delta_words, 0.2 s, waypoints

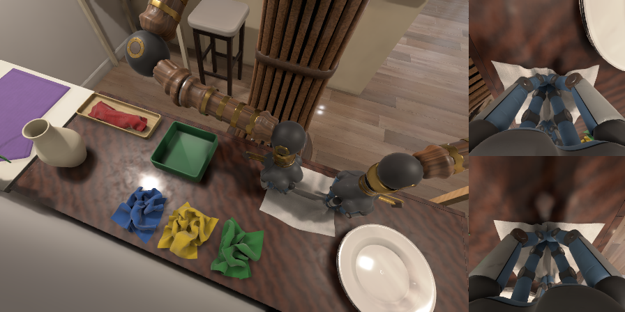R 165 720 271, 10 99 -3, 90 -8 43, 3, tips 0 -11 178, 10 -1 178, 2 11 181, -11 -2 181. L 343 719 207, -10 99 4, 42 8 -90, 4, tips 0 13 180, 8 1 180, 0 -11 184, -8 1 183. Base. Camera 745, 2 88 47, 100 -2 0

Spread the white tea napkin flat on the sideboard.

R up 8 away 1 close 3t500507496i489501493m498483490r517502490 L up 7 away 1 tipaway 0 close 4t500489494i485500491m500521489r519499490 B500500500
